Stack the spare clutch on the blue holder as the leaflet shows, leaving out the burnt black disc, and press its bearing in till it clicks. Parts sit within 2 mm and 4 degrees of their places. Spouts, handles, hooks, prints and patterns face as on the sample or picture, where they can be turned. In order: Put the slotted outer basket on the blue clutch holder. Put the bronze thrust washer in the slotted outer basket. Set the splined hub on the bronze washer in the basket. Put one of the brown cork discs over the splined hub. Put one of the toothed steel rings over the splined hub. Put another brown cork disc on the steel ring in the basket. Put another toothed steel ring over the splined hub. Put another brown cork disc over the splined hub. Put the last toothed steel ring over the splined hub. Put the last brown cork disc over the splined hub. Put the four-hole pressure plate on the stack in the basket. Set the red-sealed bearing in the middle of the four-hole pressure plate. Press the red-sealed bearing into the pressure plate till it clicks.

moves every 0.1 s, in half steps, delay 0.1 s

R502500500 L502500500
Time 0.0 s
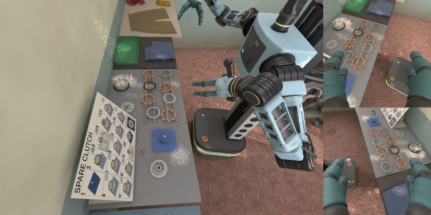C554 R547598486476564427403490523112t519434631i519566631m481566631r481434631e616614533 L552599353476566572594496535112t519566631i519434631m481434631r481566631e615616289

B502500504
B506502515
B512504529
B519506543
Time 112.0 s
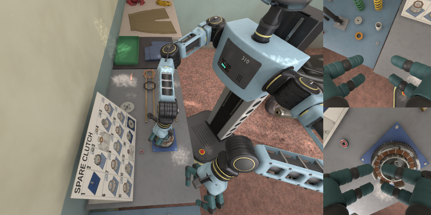C554 R504663324491599491565512575011t519486609i519514609m481514609r481486609e516605405 L532633264464588471458512590041t519528613i519472613m481472613r481528613e627586267

R500476503
hold
R500496503
hold
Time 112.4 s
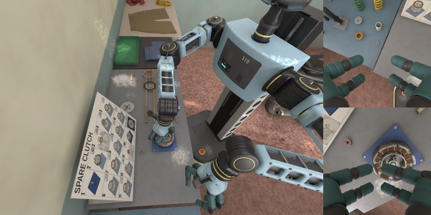C554 R504659324492599491565512575011t519486609i519514609m481514609r481486609e515603406 L532633264464588471458512590041t519528613i519472613m481472613r481528613e627586267

hold
R505498524496500502500t500495500i500505500m500505500r500495500
R508496548492500506500
R512496579481500512500
R515496600474498517500
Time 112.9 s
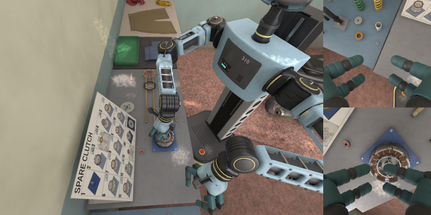C554 R505659329489599487564517575019t519482609i519518609m481518609r481483609e513604410 L532633264464588471458512590041t519528613i519472613m481472613r481528613e627586267

R520498618470498518500
R521498625473498518500
R523500626481500515500
R523502624491500510500
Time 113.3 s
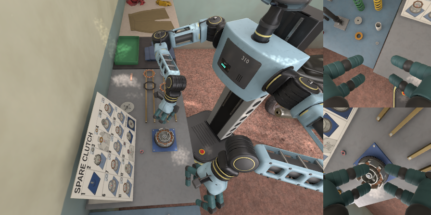C554 R508658349477593470560538570021t519481609i519519609m481519609r481482609e505606437 L532633264464588471458512590041t519528613i519472613m481472613r481528613e627586267

R521506622503500503500
R520512621515500495500e514484594
R517520621525500490500e516482577
R517528615529502486500e517484567
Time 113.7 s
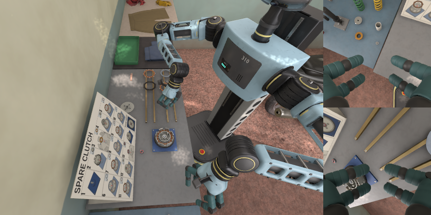C554 R511660371476593472560537571021t519481609i519519609m481519609r481481609e507606459 L532633264464588471458512590041t519528613i519472613m481472613r481528613e627586267

R516534604526502483500
R513538590523500483500
R509536570516500488500
R508532553
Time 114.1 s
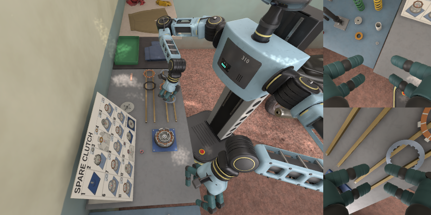C554 R514666389484598486563521575021t519481609i519519609m481519609r481481609e511604471 L532633264464588471458512590041t519528613i519472613m481472613r481528613e627586267

R506520532
hold
R502502504501500499500
hold
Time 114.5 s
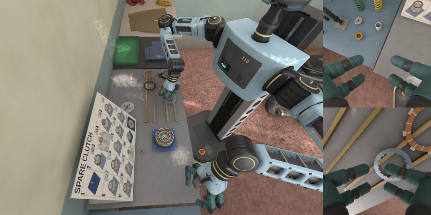C554 R515669394486598488563518576021t519481609i519519609m481519609r481481609e513604476 L532633264464588471458512590041t519528613i519472613m481472613r481528613e627586267

hold
R500512500505500494500
R500526500512500487500
R500542497518500481500
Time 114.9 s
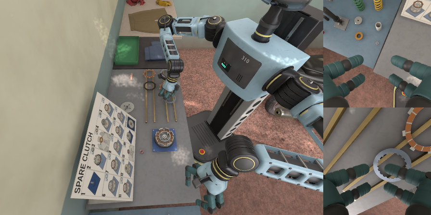C554 R515671394489599491563514576021t519481609i519519609m481519609r481481609e513604475 L532633264464588471458512590041t519528613i519472613m481472613r481528613e627586267

R500548497518500481500
R501544499512500487500
R501534501
R503520503
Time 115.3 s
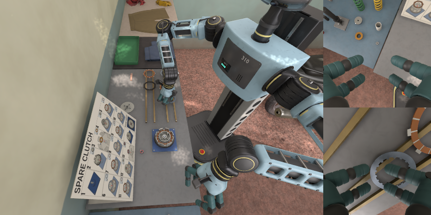C554 R515679394499600500564500577021t519481609i519519609m481519609r481481609e511608469 L532633264464588471458512590041t519528613i519472613m481472613r481528613e627586267

hold
hold
hold
Rt500505500i500496501m500495500r500504501
hold
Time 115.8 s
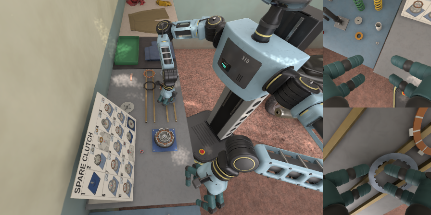C554 R515681394500600500564500577020t519481609i519518608m481519609r481482608e511609468 L532633264464588471458512590041t519528613i519472613m481472613r481528613e627586267

Rt500505500i500496501m500495500r500505501
Rt500505500i500496501m500495500r500505500
Rt500505500i500496501m500495500r500505500
Rt500499500i500501501m500495500r500501500
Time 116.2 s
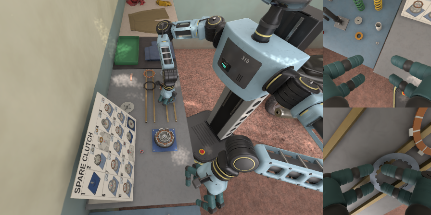C554 R515681394500600501564500577009t519488609i519513608m481513609r481488609e511609468 L532633264464588471458512590041t519528613i519472613m481472613r481528613e627586267

Rt500499500m500495500r500499500
Rm500494499
hold
hold
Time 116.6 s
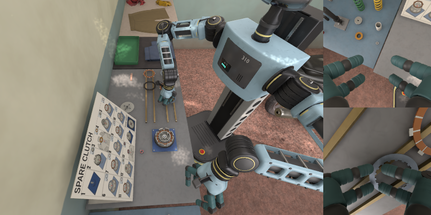C554 R515680394500600500564500577010t519487609i519514609m481509610r481487609e511609468 L532633264464588471458512590041t519528613i519472613m481472613r481528613e627586267

Rt500503498i500496498m500497497r500505497
Rt500505497i500493496m500494495r500508495
Rt500506495i500490494m500491492r500511493
Rm500491493
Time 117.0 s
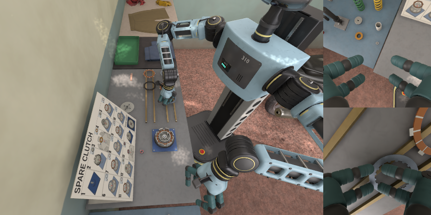C554 R515681394500600500564500577009t519488609i519514608m481508609r481487609e511609468 L532633264464588471458512590041t519528613i519472613m481472613r481528613e627586267

hold
Rt500506496
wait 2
R500482497
R498464490499500501500
R497446470493500507500
R496440451485500513500
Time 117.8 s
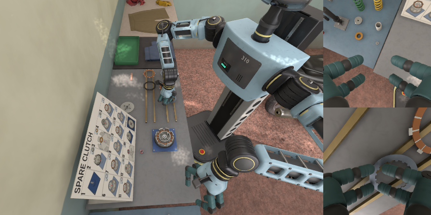C554 R515678393499600500564500577009t519489609i519514609m481508610r481487608e510608468 L532633264464588471458512590041t519528613i519472613m481472613r481528613e627586267

R493444431475498521500
R492456420471498525500e486492468
R491466408467498527500
R490470401464498524500
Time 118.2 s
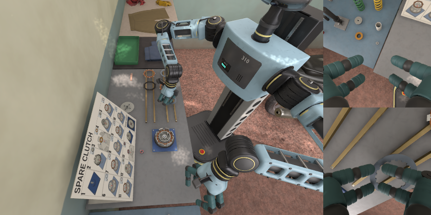C554 R513668382488599488563517576009t519489608i519514609m481509610r481488608e508606463 L532633264464588471458512590041t519528613i519472613m481472613r481528613e627586267

R488472392470498518500
R486474385478498510500
R483476379493496499500
R482478378507496490500
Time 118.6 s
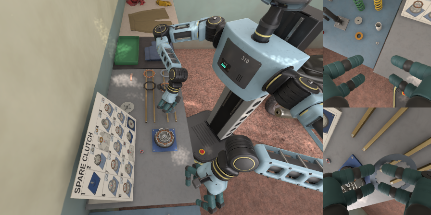C554 R511663362477593471559537572009t519489608i519514609m481509610r481488608e506607452 L532633264464588471458512590041t519528613i519472613m481472613r481528613e627586267

R482480378520498483500
R485488383527498479500
R488498394530498479500
R491510408527498482500
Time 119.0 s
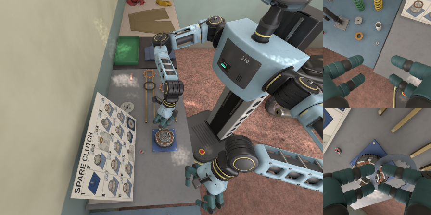C554 R507660340486597480560524576009t519489608i519514609m481509610r481488608e507606427 L532633264464588471458512590041t519528613i519472613m481472613r481528613e627586267

R494520429519500488500
R496524451
R497518473503500500500
hold
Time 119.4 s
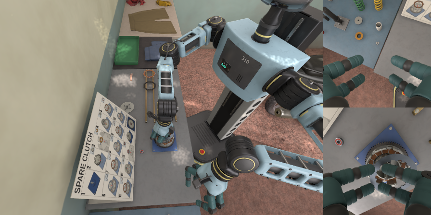C554 R506664326496600494562507579009t519489608i519514609m481509610r481488608e516604405 L532633264464588471458512590041t519528613i519472613m481472613r481528613e627586267

hold
hold
R497508503508496494500
R496518502515492489500
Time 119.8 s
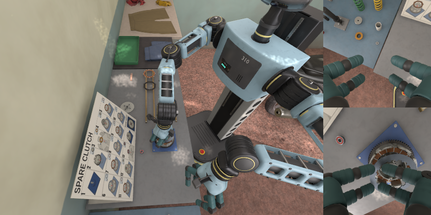C554 R506665324495600494561507579009t519489608i519514609m481509610r481488608e517604403 L532633264464588471458512590041t519528613i519472613m481472613r481528613e627586267

R499522501514492491500
R500520503
hold
hold
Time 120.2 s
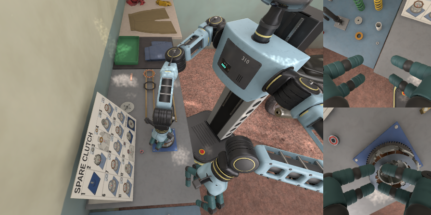C554 R505668324501600502558498581009t519489608i519514609m481509610r481488608e522605398 L532633264464588471458512590041t519528613i519472613m481472613r481528613e627586267

hold
hold
R503500503
R504498504
R504498504
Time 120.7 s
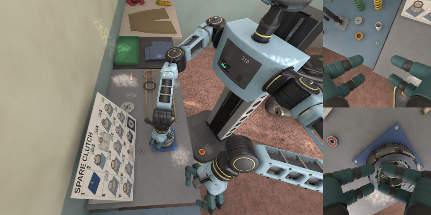C554 R505669324500600502558498581009t519490608i519514609m481509610r481488608e522605398 L532633264464588471458512590041t519528613i519472613m481472613r481528613e627586267

hold
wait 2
Rt500502498i500492495m500494494r500506496
Rt500498500i500498498m500502497r500501499
Rt500495501i500501500m500507499r500496501
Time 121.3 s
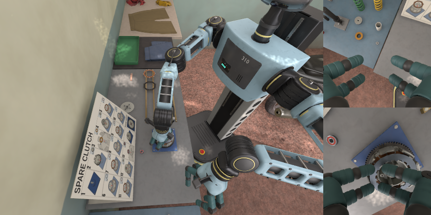C554 R505669325500600502558498581009t519489608i519514609m481509610r481488608e521605398 L532633264464588471458512590041t519528613i519472613m481472613r481528613e627586267

Rt500494501i500502500m500508500
Rm500507500r500495502
R501490501m500503500r500498501
R501480501
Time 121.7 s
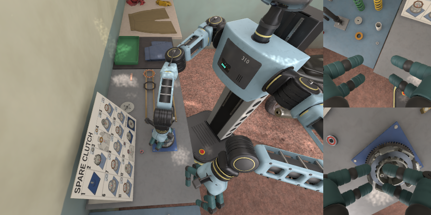C554 R505669325500600502558498581016t519484609i519516609m481517609r481484609e521605398 L532633264464588471458512590041t519528613i519472613m481472613r481528613e627586267

R502466504
R502456504m500499500
R500456503
R500462503
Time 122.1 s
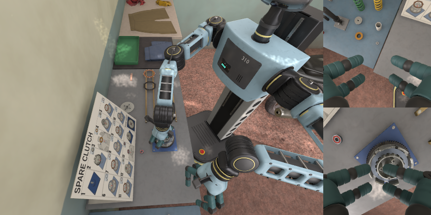C554 R505663325500600502558498581017t519483609i519516609m481517609r481484609e520603399 L532633264464588471458512590041t519528613i519472613m481472613r481528613e627586267

R501476501
hold
hold
R502498504
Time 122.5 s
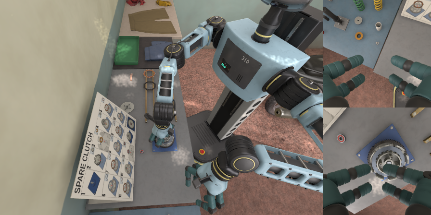C554 R505659324500600502558498581017t519483609i519516609m481516609r481484609e520601399 L532633264464588471458512590041t519528613i519472613m481472613r481528613e627586267

hold
hold
R485498508496494502500i500501500m500501500
R467498513493488505500
R451496521485482511500
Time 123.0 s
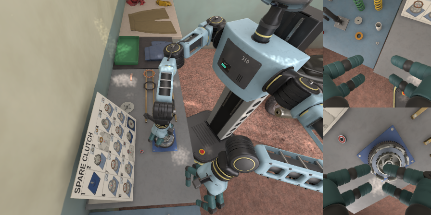C554 R504659325500600501556500583017t519483609i519517609m481516609r481484609e519601399 L532633264464588471458512590041t519528613i519472613m481472613r481528613e627586267

R445496525478480515500
R442496534475478521500
R441496538477476522500
R443496545480474525500
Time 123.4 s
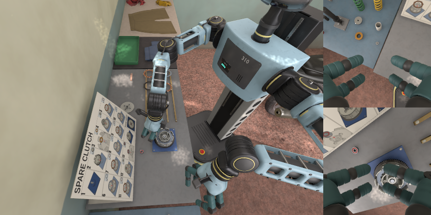C554 R493658329490599487545516588018t519483609i519517609m481517609r481484609e512601410 L532633264464588471458512590041t519528613i519472613m481472613r481528613e627586267

R444496552481472526500
R451498563486472528500
R455500576490472529500
R469502593496472529500
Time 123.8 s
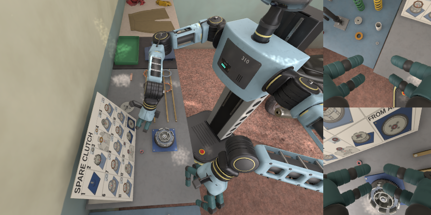C554 R483658338477594474525531592018t519483609i519517609m481517609r481484609e506602426 L532633264464588471458512590041t519528613i519472613m481472613r481528613e627586267

R482504606498472528500
R501506617504474525500
R517506621507478520500
R532508619512482514500
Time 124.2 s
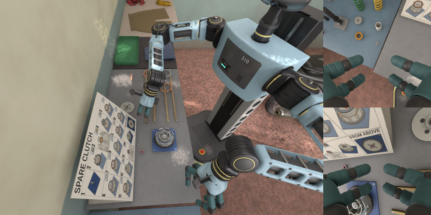C554 R480659358466589469503534594018t519483609i519517609m481517609r481484609e504601448 L532633264464588471458512590041t519528613i519472613m481472613r481528613e627586267

R541508616512486511500
R548510614513488509500
R551512614513488506500
R552512612516488504500
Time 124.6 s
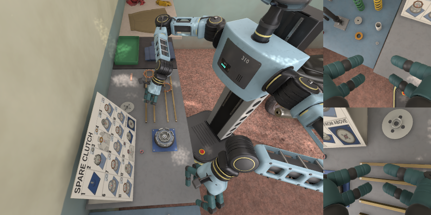C554 R488660378462588471491528596018t519483609i519517609m481517609r481484609e509600468 L532633264464588471458512590041t519528613i519472613m481472613r481528613e627586267

R553512611518490501500
R553514611522490496500
R552516609528490487500
R547516605530490479500
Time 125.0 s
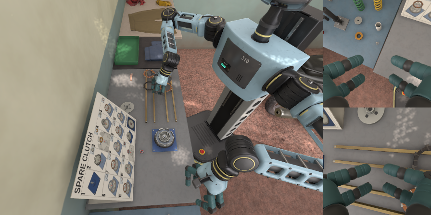C554 R497662399463590478484517597018t519483609i519517609m481517609r481484609e517598484 L532633264464588471458512590041t519528613i519472613m481472613r481528613e627586267

R544516600528490472500
R540516593527490468500
R537516585524490465500
R530516574521490465500
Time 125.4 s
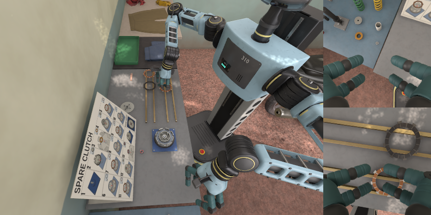C554 R506665416480598491479504598018t519483609i519517609m481517609r481484609e527595494 L532633264464588471458512590041t519528613i519472613m481472613r481528613e627586267

R527516562516492468500
R524514554510494477500
R519512544506496484500
R513508528
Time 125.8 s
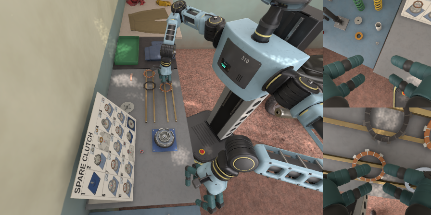C554 R511668428497600499474500597018t519483609i519517609m481517609r481484609e532594499 L532633264464588471458512590041t519528613i519472613m481472613r481528613e627586267

R506504514501498496500
hold
hold
hold
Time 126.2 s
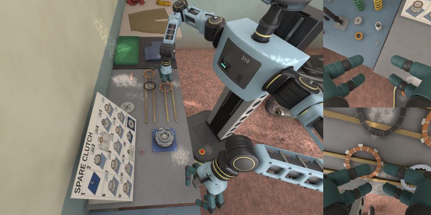C554 R512669430500600500473500596018t519483609i519517609m481517609r481484609e534593500 L532633264464588471458512590041t519528613i519472613m481472613r481528613e627586267

hold
hold
hold
R501500499
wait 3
R501514501500498500500
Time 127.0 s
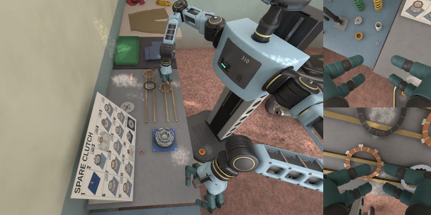C554 R512669430500600500473500596018t519483609i519517609m481517609r481484609e534594500 L532633264464588471458512590041t519528613i519472613m481472613r481528613e627586267

R500530500500496500500
R500544500500494500500
R501548499
R503542500499496501500
